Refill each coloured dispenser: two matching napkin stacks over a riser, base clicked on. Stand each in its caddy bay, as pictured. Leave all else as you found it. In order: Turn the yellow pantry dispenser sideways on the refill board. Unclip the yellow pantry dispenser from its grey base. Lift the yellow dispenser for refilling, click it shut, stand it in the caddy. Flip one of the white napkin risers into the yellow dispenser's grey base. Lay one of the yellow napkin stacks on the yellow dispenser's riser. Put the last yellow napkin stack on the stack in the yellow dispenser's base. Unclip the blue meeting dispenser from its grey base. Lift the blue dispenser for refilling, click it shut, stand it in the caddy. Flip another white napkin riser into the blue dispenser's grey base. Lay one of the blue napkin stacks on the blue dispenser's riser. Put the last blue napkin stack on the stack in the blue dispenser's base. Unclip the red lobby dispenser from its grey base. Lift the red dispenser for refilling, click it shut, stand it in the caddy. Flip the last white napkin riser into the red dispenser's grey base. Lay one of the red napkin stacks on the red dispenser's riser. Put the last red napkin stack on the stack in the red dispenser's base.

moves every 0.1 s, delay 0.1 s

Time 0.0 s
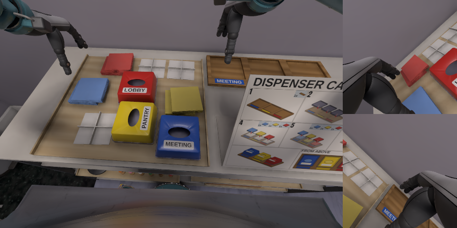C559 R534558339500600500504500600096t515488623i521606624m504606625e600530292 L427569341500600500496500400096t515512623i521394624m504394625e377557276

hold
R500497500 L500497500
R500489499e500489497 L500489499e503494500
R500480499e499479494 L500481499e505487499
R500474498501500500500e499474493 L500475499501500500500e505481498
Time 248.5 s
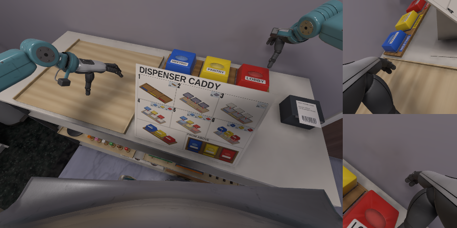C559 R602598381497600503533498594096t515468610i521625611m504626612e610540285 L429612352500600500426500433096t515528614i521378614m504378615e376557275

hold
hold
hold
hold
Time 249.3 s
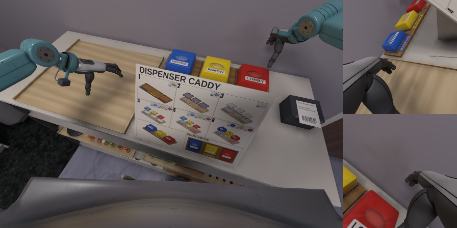C559 R601598381497600503533498594096t515468610i521625611m504626612e610540285 L429612352500600500426500433096t515528614i521378614m504378615e376557275

done
